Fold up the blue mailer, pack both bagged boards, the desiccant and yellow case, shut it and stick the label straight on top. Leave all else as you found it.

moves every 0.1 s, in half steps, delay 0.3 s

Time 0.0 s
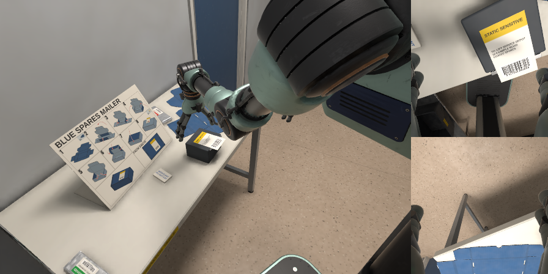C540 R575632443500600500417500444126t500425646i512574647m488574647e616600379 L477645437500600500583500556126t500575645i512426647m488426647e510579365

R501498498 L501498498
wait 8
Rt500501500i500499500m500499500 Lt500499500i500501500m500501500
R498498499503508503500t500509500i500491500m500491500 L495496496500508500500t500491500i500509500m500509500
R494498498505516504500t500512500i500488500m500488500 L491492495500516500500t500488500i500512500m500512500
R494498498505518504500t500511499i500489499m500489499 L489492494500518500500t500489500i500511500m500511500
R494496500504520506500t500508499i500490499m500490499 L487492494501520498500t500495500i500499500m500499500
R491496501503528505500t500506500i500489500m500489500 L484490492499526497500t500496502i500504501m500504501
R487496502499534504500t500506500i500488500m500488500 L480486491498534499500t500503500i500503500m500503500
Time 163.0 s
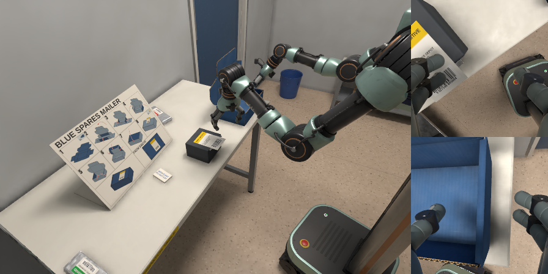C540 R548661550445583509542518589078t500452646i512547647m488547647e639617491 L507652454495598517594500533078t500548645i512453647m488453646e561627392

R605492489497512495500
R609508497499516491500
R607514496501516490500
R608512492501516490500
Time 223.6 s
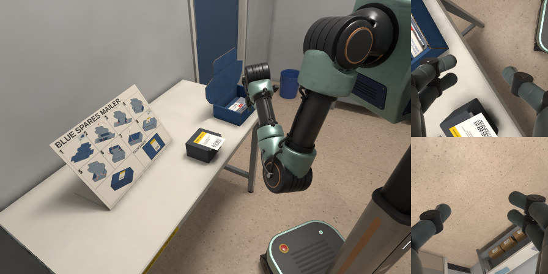C540 R648643494503595531461473588065t500458645i512541647m488541647e685624417 L531640446510591541539534414052t500535645i512467647m488466646e540623353

B502518570
B502520573
B501521578
B501521580
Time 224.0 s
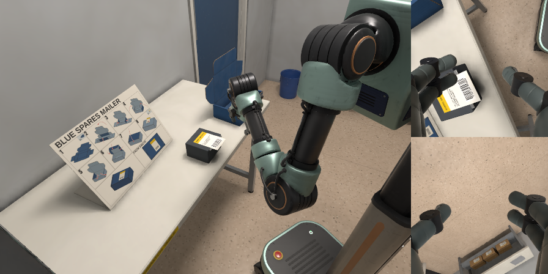C540 R618643496497595531445473579065t500458645i512541647m488541647e669624427 L513640426502591542554534423052t500535645i512467647m488466646e539623336

R501496496 B502521581
B502521580
B502521578
B502521578
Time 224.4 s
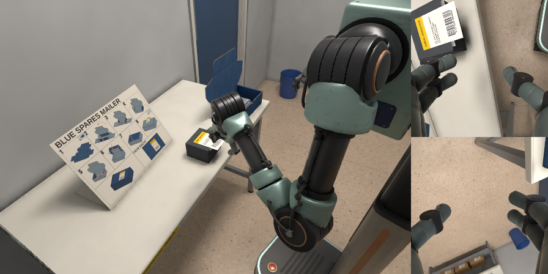C540 R586643490491595530429473565065t500458645i512541647m488541647e648624435 L498640400493591542569534436052t500535645i512467647m488466646e543622315

B502520575
B501518568
B501517563
B502515558
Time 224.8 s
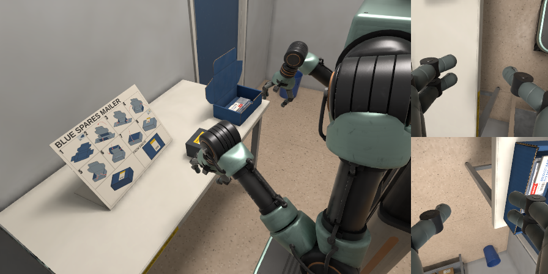C540 R552643476484595527416473546065t500458645i512541647m488541647e626624437 L488640367484591539582534455052t500535645i512467647m488466646e552622296

B502513550
R501500503 B501511544
B501509535
B501507526
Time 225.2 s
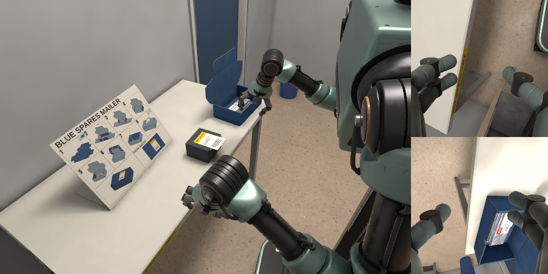C540 R529642459479595523408473530065t500458645i512541647m488541647e609624435 L486640340477591535589534471052t500535645i512467647m488466646e562622283

B501505517
B501502508
B504499501
B513495499
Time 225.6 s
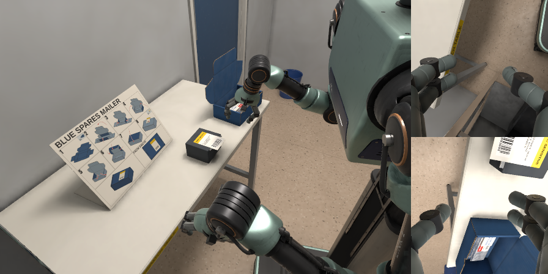C540 R518643449477595521406473520065t500458645i512541647m488541647e601624433 L487640326473591533592534480052t500535645i512467647m488466646e567622278

B525490500
B536487500
B545484500
B552481500
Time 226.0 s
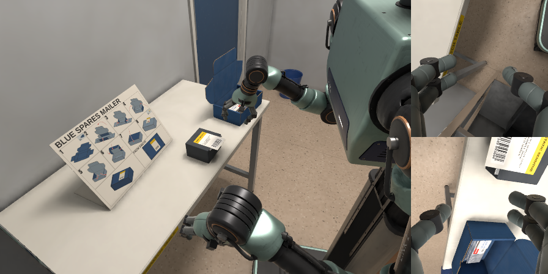C540 R515642450476595521406472520065t500458645i512541647m488541647e596624436 L485640327473590533592535481052t500535645i512467647m488466646e562622281

B558479500
B559479500
B559478500
B558478500
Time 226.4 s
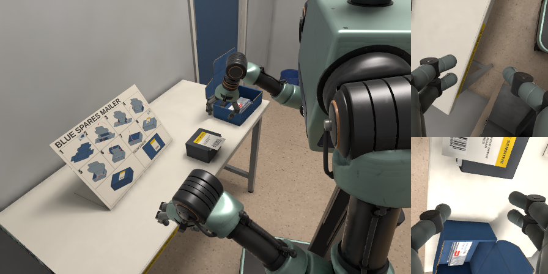C540 R495643462477595521406472520065t500458645i512541647m488541647e576624449 L465640339473591532592534481052t500535645i512467647m488466646e542623293

B555480500
B549483500
B543485500
B532488500
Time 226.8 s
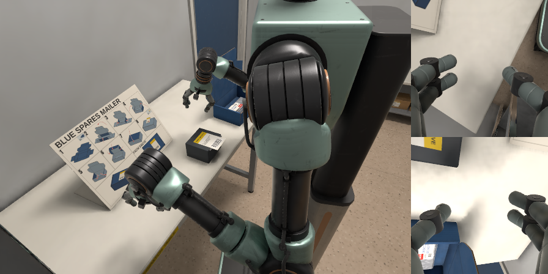C540 R471643477477595521406473520065t500458645i512541647m488541647e553624464 L441640354473591532592534481052t500535645i512467647m488466646e519623308

B522492500
B511496500
hold
hold
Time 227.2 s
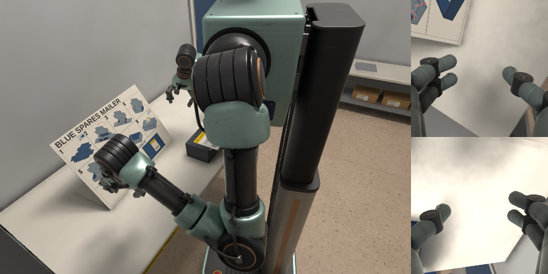C540 R455643487477595521406473520065t500458645i512541647m488541647e539624472 L425641364473591532592534481052t500535645i512467647m488466646e506622316

hold
hold
hold
hold
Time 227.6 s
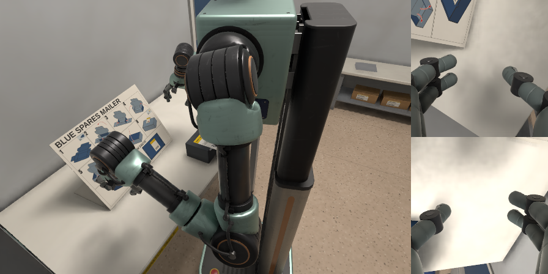C540 R455642487477595521406472520065t500458645i512541647m488541647e539624472 L425640364473591532592534481052t500535645i512467647m488466646e505622316

hold
hold
R485508531
R466518562
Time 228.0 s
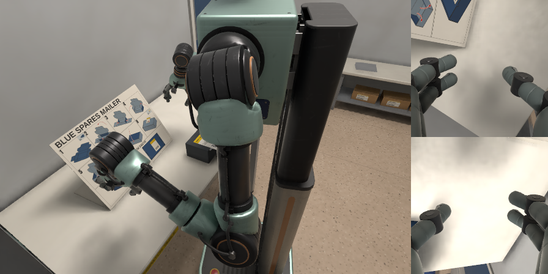C540 R454643488477595521406473520065t500458645i512541647m488541647e538624472 L424640365473591532592534481052t500535645i512467647m488466646e505623317

R454522573497502501500
R446524566493502502500
R440522552491502501500
R432520538490504503500
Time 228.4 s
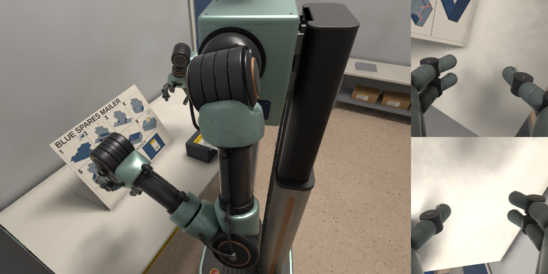C540 R448646498477595520406473520065t500458645i512541647m488541647e535619489 L424640364473591532592534481052t500535645i512467647m488466646e505622316

R426520530487506506500
R425522523484508505500
R421524522484508505500
R421522520484506505500
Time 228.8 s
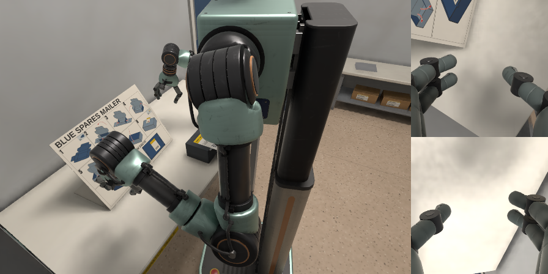C540 R435651507476596515407473525065t500458645i512541647m488541647e523617495 L424640365473591532592534481052t500535645i512467647m488466646e505622316

R422522513483508507500
R423522508481508506500
R430520493478510507500
R437520481478510507500
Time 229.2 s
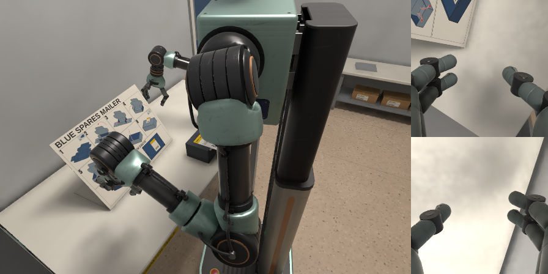C540 R415657512473596502410474535065t500458645i512541647m488541647e507616493 L424640365473591532592534481052t500535645i512467647m488466646e505622316

R446520467477510507500
R455516457477512507500
R462516451476512509500
R464516450476510509500
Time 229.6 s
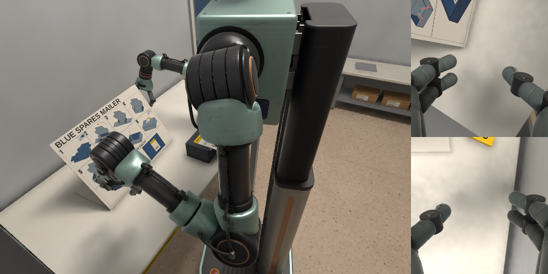C540 R400662509468594487414477545065t500458645i512541647m488541647e494613491 L424640365473591532592534481052t500535645i512467647m488466646e505622316

R464514450475510506500
R464514450475512506500
R464516450477510507500
R467516453478510507500
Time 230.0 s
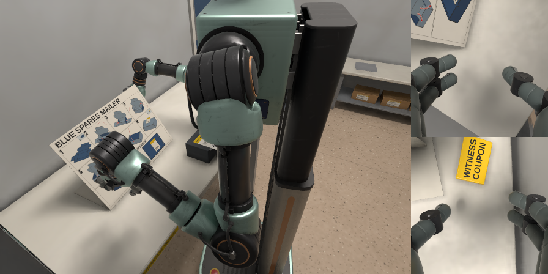C540 R391666498462588473419483556065t500458645i512541647m488541647e488612487 L424640364473591532592534481052t500535645i512467647m488466646e505622316

R480506472486506504500
R495500490
hold
hold
